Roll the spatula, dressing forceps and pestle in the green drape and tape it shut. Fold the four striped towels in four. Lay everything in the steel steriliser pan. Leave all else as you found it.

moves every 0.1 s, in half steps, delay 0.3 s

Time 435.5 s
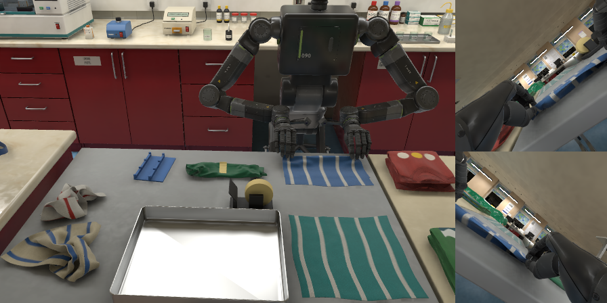C530 R557673540497565424503424435000t515543623i520558626m504555624r487555621l472557609e487654628 L612673537497565424510576564000t518454622i522441626m504448623r487446622l472444609e693648605

Rt500498500i500502500m500502500r500503500l501503500 Lt500501500i500497500m500498500r500498500l501497500
R500498500i500502500 L500498500m500498500
Ri500502500m500502500l500502500 Lt500502500i500497500m500498500r500497500l500497500
R499496502503500499500t500497500i500503500m500503500r500503500l500503500 L499496502502500501500t500503500i500497500m500497500r500497500l500497500
R501494503507500500500t500498500m500502500l500502500e495494493 L499496502507500500500r500497500l500497500
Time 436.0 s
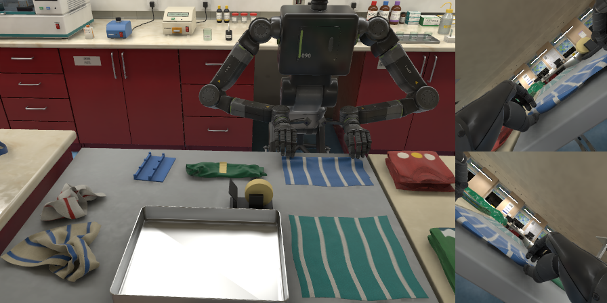C530 R557672540497565424503424435012t515533624i521560625m504560625r487561621l473563609e487654628 L612672537497565424510576564013t515467624i521440625m504439625r487439622l472437609e693648605

R501494503509500501500t500496500i500504500m500504500r500504500l500504500 L501494503510500499500t500504500i500497500m500496500r500496500l500496500
R501494503509500501500t500498500i500502500m500502500r500502500l500502500 L501494503510500499500m500498500
R499494502510500499500t500495500i500505500m500505500r500505500l500505500 L501494503509500501500t500504500i500496500m500496500r500496500l500496500
R501494503510500499500t500498500i500502500m500502500r500502500l500502500 L500494504509500501500m500498500r500498500l500498500
R500496504510500499500t501497500i500504500m500504500r500503500l500503500 L500494504510500499500t501503500i500497500m500497500r500497500l500497500
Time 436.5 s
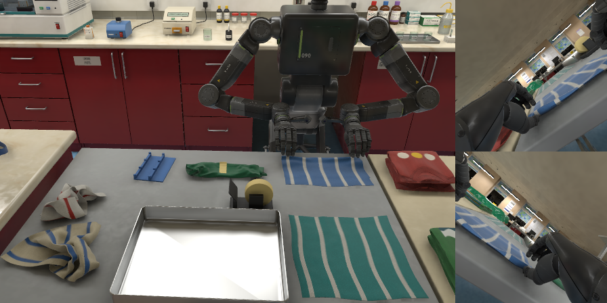C530 R557672540497568427503427432021t515529624i521564625m504565625r487565621l472567609e486653627 L612672538497568427510573568021t515471624i521435625m504435625r487434622l472432609e694647604

R499496509509500501500i500502500m500502500 L500496507510500499500i500498500
R499496513512500500500t500497500i500503500m500503500r500503500l500503500 L502496513512500500500t500503500i500497500m500497500r500497500l500497500
R502494517514500499500 L502494517513500501500
R501490519517500498500t500496500i500504500m500504500r500504500l500504500 L501490519517500498500t500504500i500496500m500496500r500496500l500496500
R500486516521500500500t500498500i500502500m500502500r500502500l500502500 L501486519520500498500i500498500m500498500r500498500l500498500
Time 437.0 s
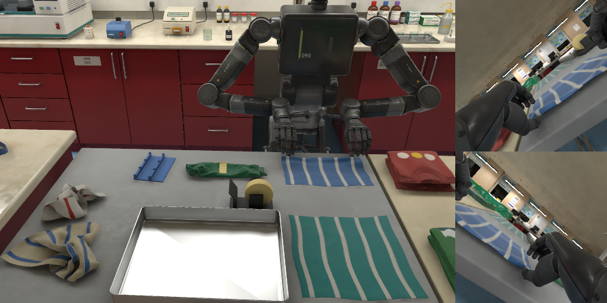C530 R557671542497574433503433426029t515525624i521569625m504569625r487569621l472571609e485653626 L612671540497574433510567573030t515475624i521431625m504431625r487430622l472428609e694647604

R499484509523500500500t500496500i500504500m500504500r500504500l500504500 L500484512522502499500t500504500i500497500m500496500r500496500l500496500
R501480503523498500500t500498500i500501500m500501500r500502500l500502500 L501480503523502500500m500498500r500498500l500498500
R499476497523496500500t500496500i500504500m500504500r500504500l500504500 L500476496523504500500t500503500i500497500m500497500r500497500l500497500e504476470
R500472496523494500500t500498500i500501500m500501500r500501500l500501500 L500472493523504500500
R499466495523496500500t500496500i500504500m500504500r500503500l500504500e494478458 L500466496523504500500t500503500i500497500m500497500r500497500l500497500
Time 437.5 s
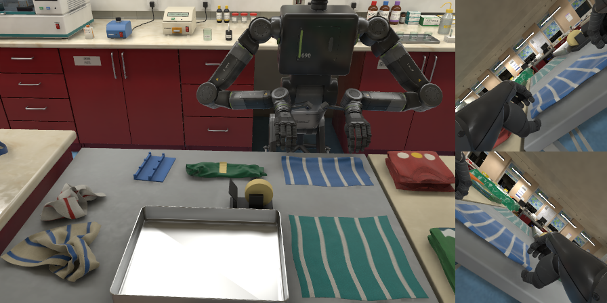C530 R557669546498584446502446416038t515521624i521574625m504574625r487574621l472576610e485652625 L612669544497584445511555583039t515480624i521426625m504426625r487425622l472423609e695645603

R500462496523496500500t500498500i500501500m500501500r500501500l500502500e496476454 L500462496524504498500
R499456495522496499500t500496500i500504500m500504500r500504500l500504500e500476452 L500456496524504498500t500504500i500496500m500496500r500496500l500496500
R500454493522494499500t500498500i500502500m500501500r500502500l500501500 L500454493522504499500t500502500i500498500m500498500r500498500l500498500
R500454493521494500500t500496500i500504500m500503500r500504500l500503500 L500456493519504499500t500503500i500497500m500497500r500497500l500497500
R501458494519496499500t500498500i500501500r500502500l500501500 L500460493517504498500
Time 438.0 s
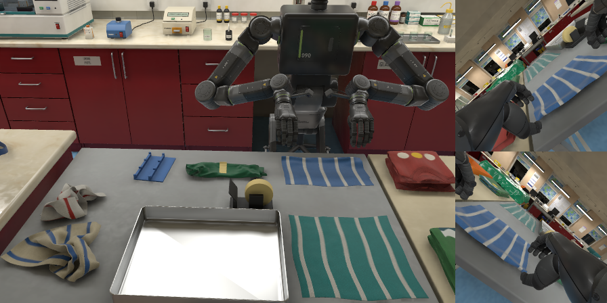C530 R557662546500593463506463407046t515517624i521577625m504577625r487578621l472580610e484647616 L612662543496593463514537592047t515484624i521422625m504422625r487422622l472420609e696639596

R500468496514498499500t500497500i500502500m500503500r500502500l500502500 L500468496514504499500t500502500r500498500
R500476496510498499500 L500474496509502501500
R499486497m500501500 L501486498504500500500
L500494500
hold
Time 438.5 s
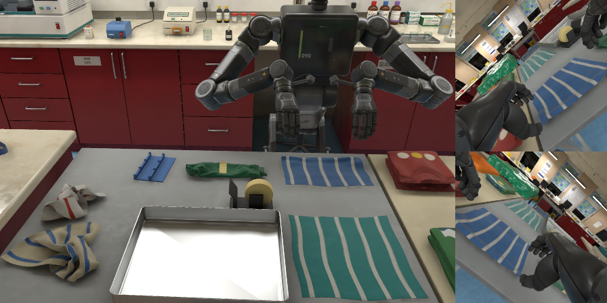C530 R557652545502597478509478403054t514512624i521581625m504581625r487582621l472584610e485643605 L612652542496597478518523596054t515487624i521419625m504419625r487418622l472416609e694634588

L500498500500500500500
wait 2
R501500491502500501500i500501500m500501500r500501500l501501500 L498500492503500499500t501501500i500498500m500499500r500499500l501499500
R501504478506502501500t501498500i500503500m500503500r500503500l501503500 L496502479505498499500t501502500i500497500m500498500r500498500l501498500
R503508463509504501500 L493508464510496499500t500503500m500497500r500497500l500497500
R503514451512504500500t500498500 L491514451512494500500r500498500
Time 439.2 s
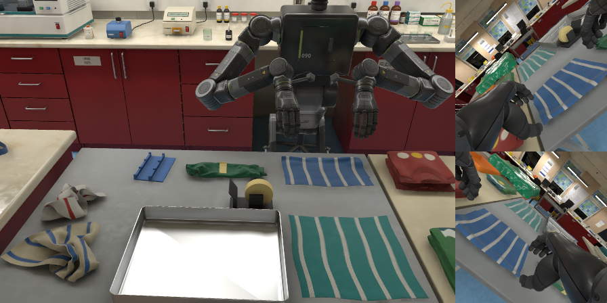C530 R557651544502598479509479403055t514512624i521582625m504582625r487582621l472584610e486642604 L612652542496598479518521596054t515488624i521419625m504419625r487418622l472416609e694633587

R504520440515504502500t500496500i500503500m500503500r500504500l500502499 L489524443515494497500t500504500i500496500m500496500r500496500l500499500
R505528436518506501500t500497500m500502500r500502500 L489530438518492497500t500502500i500498500m500498500r500498500l500499500e468494472
R505534436518506501500t500495500i500505500m500505500r500505500l500503499 L492534438518492497500t500505500i500495500m500495500r500495500l500496499
R500540440516506500500t500498500i499502500m500502500r500502500l500500501 L494538441517492498500t500502500i500498500m500498500r500499500l500497500
R499546449511504502500t500495500i499504500m500504500r500505500l500501500 L496546451510494499500t500505500i500495500m500495500r500496500l501497499
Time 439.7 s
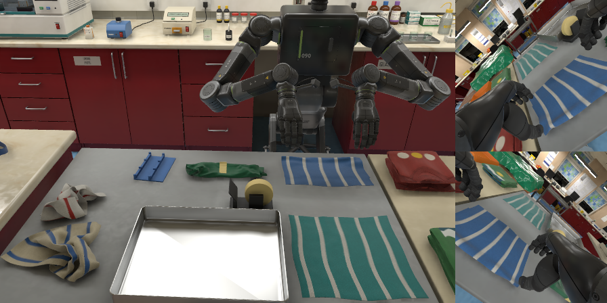C530 R558655534500599489506489401063t515508624i522586625m504586625r487586621l473588609e490641598 L610655532498599489514511598063t515492624i521414625m504414625r487413622l472413609e689633583

R497550457504502500500t500497500i500502500r500502500l500502500 L498550460t500502500i500498500m500499500r500499500l500499500
R498548467t500496500i500503500m500503500r500503500l500505498 L499550469t500504500i500497500m500497500r500496500l500496499
R498544476i500503500m500503500r500502500 L500544477t500502500r500498500
R498536483e503504502 L498534483t500503500i500498500m500497500r500497500l500497499
R499528490e502502501 L500526488
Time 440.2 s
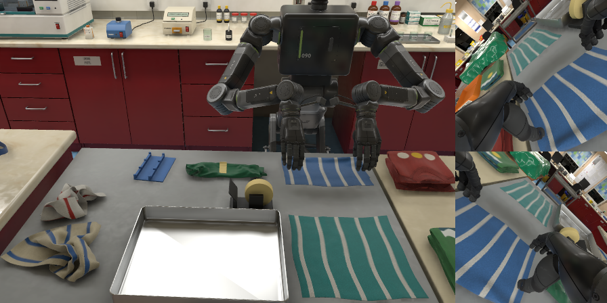C530 R558667520500600500503500400073t515503625i521591625m504591625r487591621l472592608e498641592 L609667519500600499509501600072t515496624i521409625m504410625r487409622l473409609e682633579

R499514495l499504499 L500514496
L500504500500500500500
hold
R501498503
hold
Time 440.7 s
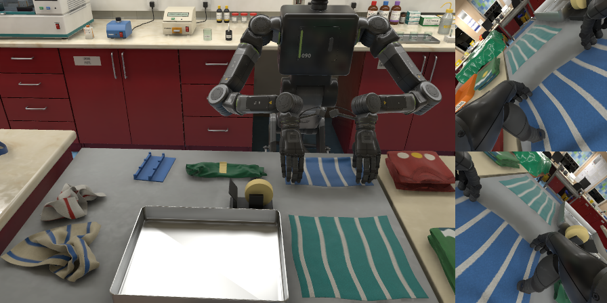C530 R558674516500600499503499400078t515501625i521593625m504593625r487593621l473593608e499643593 L609674515500600499509501600078t515500624i521407625m504407625r487406622l472406607e680636580

hold
hold
R502496504 L500496504
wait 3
R499498502
R499502502 L500502500
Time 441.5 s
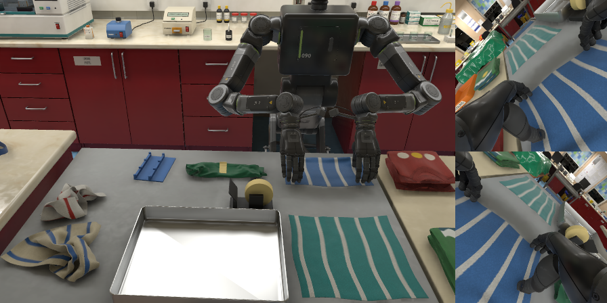C530 R558674517500600499503499400078t515501624i521593625m504593625r487593621l472595607e499643593 L609674516500600499510501600078t515500624i521407625m504407625r487406622l472406607e680636580

R499504502 L499504502
R499506502 L499506502
R501506503 L501506503
R501508503 L501506503
L501508503
hold
Rt501502500i500498500m500498500r501499500 Lt500499500i500502500r500502500l500502501
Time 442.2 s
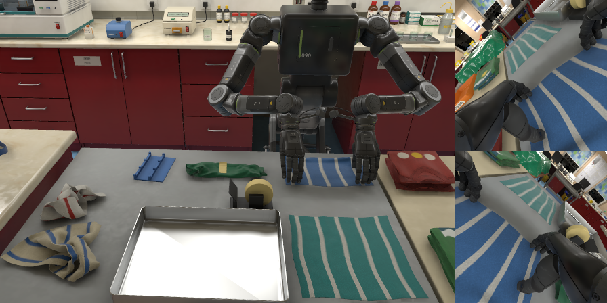C530 R558675517500600499503499400078t515500624i521593625m504593625r487593621l472595607e499643593 L609675516500600499510501600078t515500624i521407625m504407625r487406622l472406607e680636580

R500508504t501507500i500496500r501495500l500495502 Lt501494501i500504501m500502501r500507500l500506502
R499506506t501517501i500492501m500495500r500494500l500494502 L501506505t501488501i500507501m500504501
R499506506t502529499i500486501m500491500r500495500l500494502 L500506507t501479500i500510500m500506500
R499508506t502534496i500484499m500490499r500496500l500496501 L500508507t502469497i500514499m500509499
R499508506i500486498m500490499r500494500l500495500 L501508505t503465494i500517498m500511499r500504500l500503500
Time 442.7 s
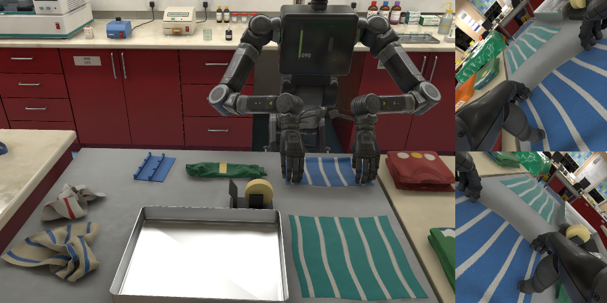C530 R558675517500600499503499400075t514502624i521590625m504592625r488590621l472592608e499643593 L609675516500600499509501600076t515499624i521410626m504407625r487411622l472410609e680636580

Rt501514496i500489498m500490499r500493500l500495500 L502508504t502476494i500513498m500510499r500507500l500504500
R499506506t500498500i500497500m500495500r500496500l500498500 L503504506t501496499i500504500m500505500r500504500l500502500
R499504509t499487503i500503501m500498501r500497500l500497500 L502504508t499513503i500497501m500502501r500504500l500503500
R498504511t499475504i500512501m500507501r500503500l500502500 L501504510t498527504i500487501m500495501r500498500l500499500
R499504509t499485503i500505501m500500501r500497500l500497500 L501504510t499516503i500494501m500502501r500504500l500505500
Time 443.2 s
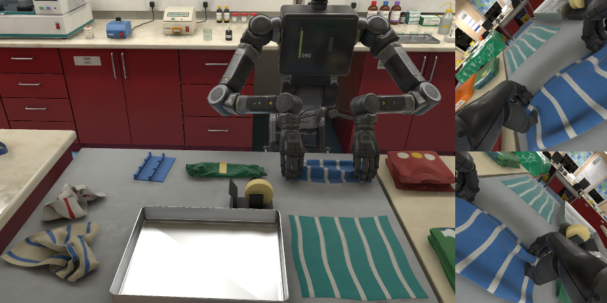C530 R558675518500600499503499400022t516537620i521570624m504577624r488581621l472583609e498644594 L609675517500600499510501600020t517461619i521430624m504421624r487418622l472415609e680637580

R498506508t499483501i500507500m500503500r500501500l500501500 L502504508t499516502i500491501m500499501r500499500l500500499
R498508508t499489501i500501500m500499500r500499500l500498500 L502506508i500499500m500502500r500502500l500502500
R498508508t500490500 L502508508t500510501m500501500
R499508509t500498500i500497500m500497500r500497500 L501508510t500502500i500503500m500503500r500503500l500503500
R498508511t501506500m500499500r500495500l500495500 L503508511t501496500m500501500r500505500l500505500
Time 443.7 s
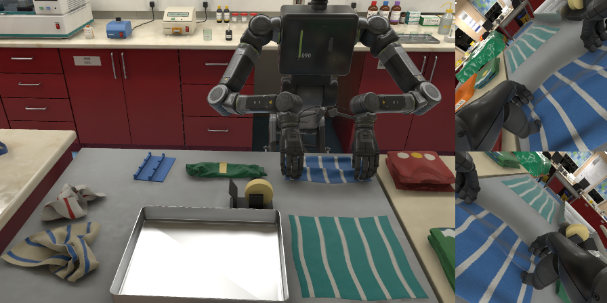C530 R558675519500600499503499400048t515517624i521580625m504580625r488580621l472582610e498644594 L609675518500600499510501600048t515483624i521420626m504420626r487420622l472418609e681637581

Rt501517498i500493499m500497499 Lt501485498i500506499m500503499
R498508508t503530494i500486498m500494499r500497500 L502508508t502473494i500512498m500506498r500504500l500504500
R499508506t504537488i500482496m501490498r500497500l500497500 L502508508t503465489i499518496m500510498r500503500l500503500
R499506506t503526491i500485497m500490499r500494500l501495500 Lt503475491i499515497m500510498r500505500l500505500
R499504506t500507499i500492499m500493500r500492500l501492500 L502504508t501492498i500508499m500507500r500507500l500507500
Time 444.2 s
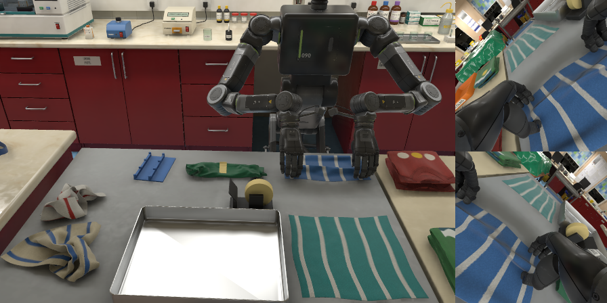C530 R558675521500600499503499400038t515523623i521575625m504577624r488576621l472577610e498644595 L609675520500600499510501600038t515477623i521425625m504424625r487425622l472423609e682637581

R499504506t499494504i500497500r500492500l500492500 L500504507t499506504i500502501r500508500l500507500
Rt499491505i500498501m500498501r500493500l500493500 L501506505t499509505i500500501m500502501r500506500l500506500
Rt499491504i500500501r500495500l500495500 Lt499509505r500505500l500505500
Rt499492503i500502501m500500501 Lt499507503i500498501m500501501
Rm500500501r500497500l500497500 Lt499506502m500500501r500502500l501502500
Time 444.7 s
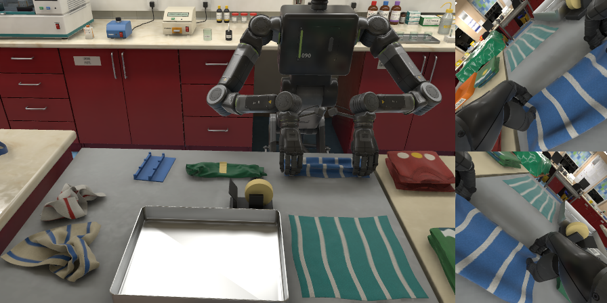C530 R558675522500600498503498400004t517544620i521561623m504564623r488565622l472567610e497645596 L609675520499600498510502600006t517457620i521438623m504435624r487435622l472433609e682637582

Rt499495502i500502501 Lr500502500l501502500
Rt499494502i500502501 Lt499505502i500497501m500500501
Ri500502501m500501501 Lt499505502l500501500
Lt500505502
Rt499495502i500502501 Lr500501500l500501500
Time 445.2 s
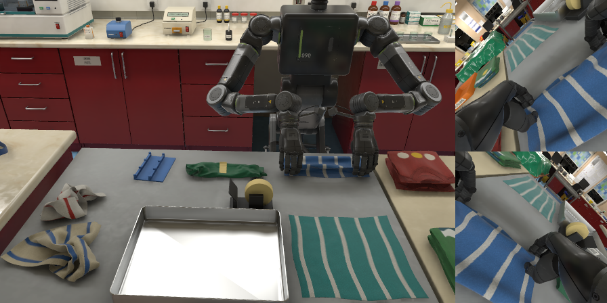C530 R558675522500600498503498400010t516538622i521562624m504564624r488560622l472562610e497644596 L609675520499600498510502600012t516463622i521437624m504435624r487439622l473437609e682637582

hold
Rr500499500
Rl500499500
R497506501t500492501i500503500m500502500r500503500l500503500 L502506501t500508501i500497501m500498501r500497500l499497500
R497502501m500501500r500505500l500504500 L502502501r500495500l500495500
R498500499t500486501i500508500m500507500r500510500l500511500 L502500501t499514502i501492501m500492501r501491500l500490500
R498496499t499492502i500503501m500502501r500506500l500506500 L500496500t499507501i501497500m500497500r500494500l500494500
R500494500t499490501i500505500m500504500r500506500l500507499 L500494500t500509501i500495500m500495500r500494500l500494500
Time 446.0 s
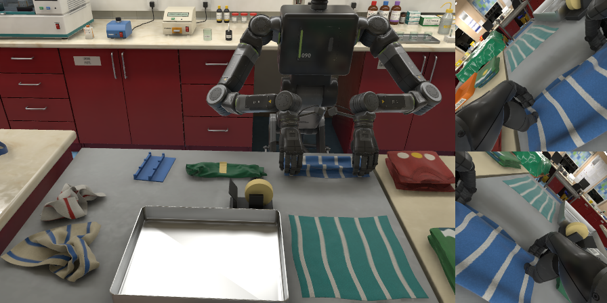C530 R558675522500600499503499400013t515536623i521563625m504565625r488560622l472562610e497644596 L609675520500600498510502600014t516465623i520436625m504436625r487439622l472438609e682637582

R500490500t499495501i500499500m500499500r500501500l500501499 L500492500t500504500i500501500m500501500r500499500l500499500
R500488500i500499500 L500490500
R500488500t500501500m500499500 L500488500t500498500
Rt500503499
hold
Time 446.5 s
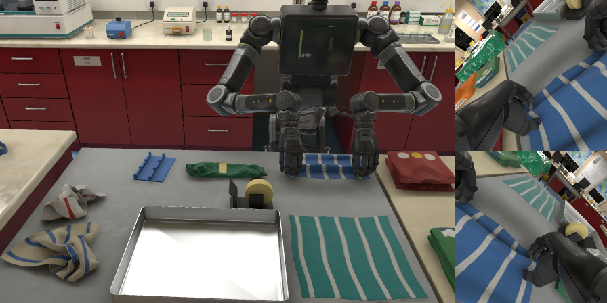C530 R558674521500600499503499400032t515523625i521570625m504570625r488570622l472572609e497644595 L609674520500600499509501600033t515477625i521430625m504430625r487430622l472428609e682637581

Rt500502500
Rt501500500r500496500l500495500 Lt500498500r500504500l500505500
Rt501508499i500496499m500498500r500494500l500493500 Lt500492498i500504499m500502499r500506500l500506500
Rt500502500i500498500r500498500l500498500 Lt500498500i500502500m500502500r500502500l500502500
Rt500506499i500497500r500497500l501497500 Lt500495499i500502500m500502500r500503500l500502500
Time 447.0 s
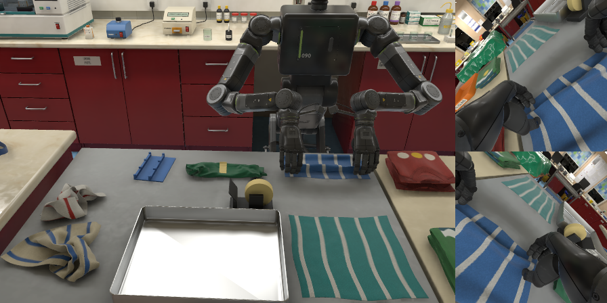C530 R558673521500600499503499400028t515525624i521568625m504568625r488568622l472571609e497644595 L609673520500600499510501600029t515475625i521431625m504431625r488432622l472430609e682636581

Rt501514496i500492498m500496499r500497500l500497500 Lt501488497i500506499m500503499l500502500
Rt500502500i500499500m500499500r500499500l500499500 Lt500499500i500501500m500501500r500501500l500501500
Rt501507498i500496499m500497499r500497500l500498500 Lt500494498i500504499m500503499r500502500l500503500
Rt501515495i499492498m500495499r500497500l500498500 Lt499506502i500498501m500500501r500500499l500501500
Rt502520492i499489496m500493498l500497500 Lt500495499i500503500m500501500r500502500l501502500
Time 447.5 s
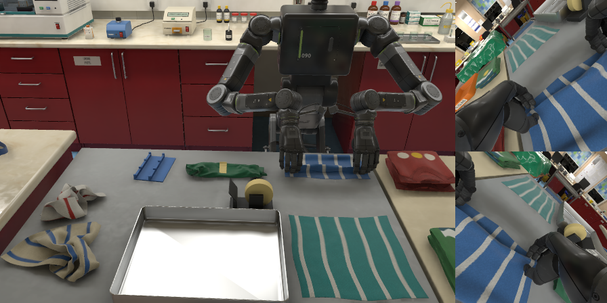C530 R558673521500600499503499400011t516537622i521561624m504565625r488563622l472564609e497644595 L609673520500600499510501600014t516464622i521437624m504435624r488437622l472435609e682636581

Rt501512496i500493498r500498500l500497500 Lt500504502i500499501m500501501r500499500l501499500
Rt500505499i500495499m500498500r500497500l500497500 Lt501497499i500502499m500502499r500503500l500503500
Rt500500501i500497500m500500501 Lt500505501i500499500m500501500r500499500l500498500
R499496502t500504499i500494499m500499501r500497500l500498500 Lt500503501i500500501m500501500r500502500l500502500
Rt500503499m500498500l500497500 L501496503t500496499i500502500m500501500r500503500l500503500
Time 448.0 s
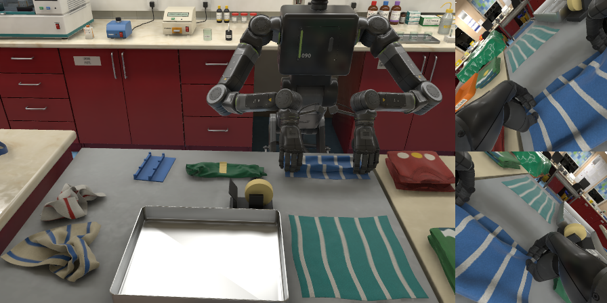C530 R558673521500600499503499400000t516545620i521558624m504559623r488559622l472561609e497644595 L609673520500600499510501600014t515466624i521438625m504436625r488438622l473436609e682636581

Rt500501500i500495499r500498500 Lt500500501i500501500m500501500r500501500l500501500
Rt500499501i500497499r500498500 Lt500495499i500504499m500501500r500503500l500503500
Rt499497501i500498499m500500501l501499500 Lt501486496i499508498m500504499
Rt499497501i500499500m500501501l501499500 Lt499500500i500499500m500499500r500500499l500500499
Rt499496501r500499500 Lt500497500i500501500m500501500r500502500l500501500
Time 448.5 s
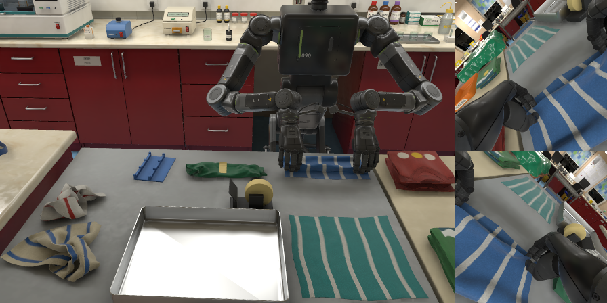C530 R558673521500600499503499400000t516543621i521557625m504557624r488556622l472557609e497644595 L609673520500600499510501600012t515466624i521439625m504438625r488440622l472438609e682636581

Ri500501500 Lt501495498i500503499m500502499l500502500
Rt500502500i500498500m500499500l500499500 Lt502484493i499509497m500505498
Rt501508498i499496499m500498499 Lt503480491i499511496m500507498r500502500
Rt501512496i499494498m500497499 Lt502482492
Rt501509497m500497499r500499500l500499500 Ll500501500
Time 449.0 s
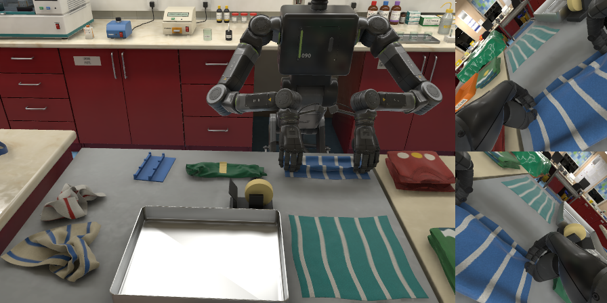C530 R558673521500600499503499400004t515539623i521557624m504558625r488554622l473556609e497644595 L609673520500600499509501600000t516458622i521443624m504441624r488444622l472442609e682636581

Rt502518492i500489496m500495498 Lt504475486i500516493m501507497r500501500l500502500
Rt504528485i499483493m500492497r500499500 Lt504472485i500517493m501508497r500501500
Rt505529483i499482492m501492496r500499500 Li499518493
Rt505529484i499482492r500499500l500499500 Lr500501500
Rr500499500 Lt503473485i498519492m500508497r500502500l500501500
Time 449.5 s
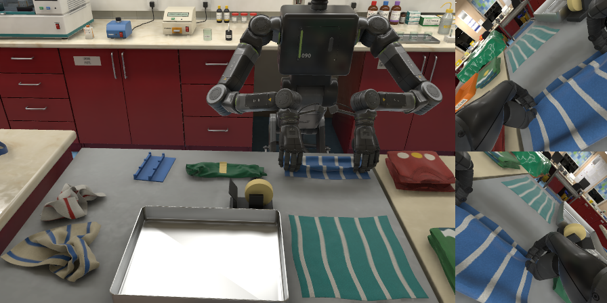C530 R558673521500600499503499400000t515543622i521556625m504555624r488553622l473555609e497644595 L609673520500600499509501600000t516456622i521443624m504443624r488445622l472444609e682636581

Rm500492496r500499500 Li499520491m500509496l500502500
R501496503i496482492m500491496r500499500l500499500 L499496502t504472484
R501492503 L501492503r500501500
R501488505t505528484r500499500 L500488504
R500484507 L500486507
R500482507 L499482509
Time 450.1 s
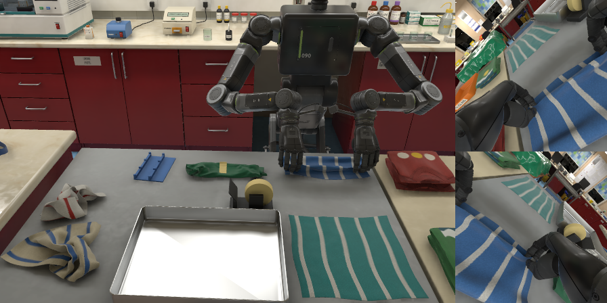C530 R558673521500600499503499400000t515545622i523555625m504555624r488551622l472553609e497644595 L609673520500600499509501600000t516454622i521443625m503444624r488448622l472446609e682636581

R499480509 L499478509
R499478509 L499478509
R499480509 L500480507
R500482507 L500482507
R501486505 L500486507
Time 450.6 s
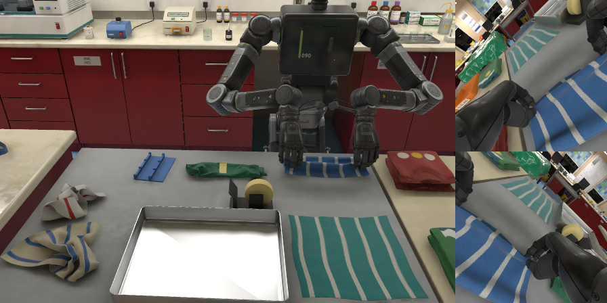C530 R558669522500600499503499400000t515545622i524555625m504555624r488550622l472553609e497643594 L609669521500600499510501600000t516454622i521443625m503444624r488448622l472446609e682636581

hold
R501494503 L501496503
hold
hold
hold
